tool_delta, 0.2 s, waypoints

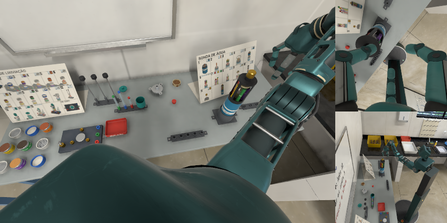R 420 370 421, 0 100 0, 26 0 -97, 66, tips 0 -42 152, 36 21 152, -35 20 152. Base. Head 43 57. Camera 1593, 0 84 54, 100 0 0

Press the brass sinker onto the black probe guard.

R513515495501500499503t500499500i502501500m498501500 B500500500
